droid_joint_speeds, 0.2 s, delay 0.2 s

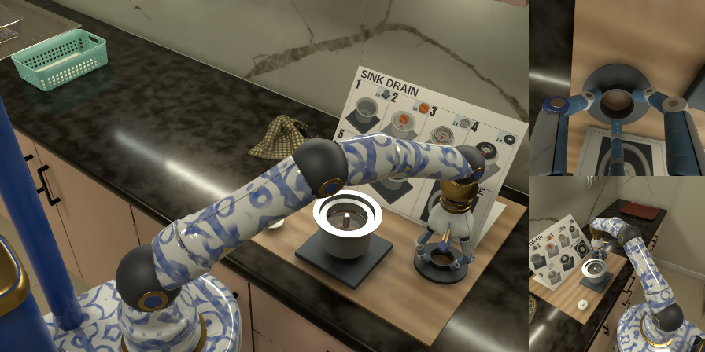R joints 24 55 11 59 -10 66 -100, 634 -199 38, 0 -1 -100, 6 100 -1, 52, tips 0 -33 147, 29 17 146, -30 17 147. Torso joints 526. Base. Camera -161 -618 954, 47 61 -64, 78 -63 -3

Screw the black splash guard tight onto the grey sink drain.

[0.00, -0.04, 0.01, 0.02, -0.01, 0.02, -0.03, 0.75, 0.000, 0.000, 0.000, 0.004, -0.001, 0.005, 0.000, 0.000, 0.000, 0.000, 0.000, 0.000, 0.00]
